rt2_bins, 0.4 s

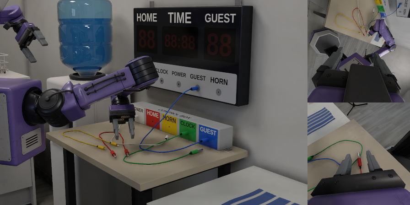R 309 -382 872, -67 -37 -64, -48 88 0, 46. L 464 60 1150, -22 -67 -71, -19 -69 70, 94. Camera -1030 -910 1305, 93 29 -21, 30 -95 0

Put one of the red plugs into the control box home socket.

0 129 127 120 131 123 130 175 128 128 128 128 128 128 0
